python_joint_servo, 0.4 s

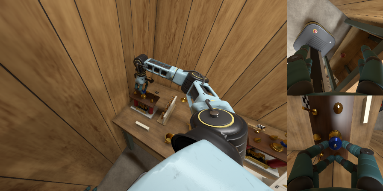R joints 61 60 -56 83 -105 97 93, 514 -396 984, 0 0 -100, -26 97 0, 23, tips 19 -20 130, 19 20 131, -19 6 126, -19 -7 127. L joints -42 12 0 132 -150 80 -40, 240 171 787, 11 -37 -92, 67 -65 34, 112, tips 19 66 131, 19 -66 131, -19 -66 131, -19 66 131. Torso joints 750. Base. Head -42 45. Camera 113 -56 1453, 53 -47 -71, -67 -74 0
right.servo_j([1.071, 1.048, -0.977, 1.449, -1.835, 1.686, 1.623])
right.gripper.move(0.023)
right.move_thumb(0.019, -0.020, 0.130)
right.move_index(0.019, 0.020, 0.131)
right.move_middle(-0.019, 0.006, 0.126)
right.move_ring(-0.019, -0.007, 0.127)
left.servo_j([-0.729, 0.210, -0.004, 2.306, -2.620, 1.403, -0.694])
left.gripper.move(0.112)
left.move_thumb(0.019, 0.066, 0.131)
left.move_index(0.019, -0.066, 0.131)
left.move_middle(-0.019, -0.066, 0.131)
left.move_ring(-0.019, 0.066, 0.131)
torso.move(0.750)
base.move(0.000, 0.000, 0.000)
head.move(-0.731, 0.784)

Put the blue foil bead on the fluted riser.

right.servo_j([1.065, 1.047, -0.979, 1.447, -1.837, 1.678, 1.622])
right.gripper.move(0.008)
right.move_thumb(0.019, -0.010, 0.127)
right.move_index(0.019, 0.003, 0.125)
right.move_middle(-0.019, 0.004, 0.125)
right.move_ring(-0.019, -0.005, 0.126)
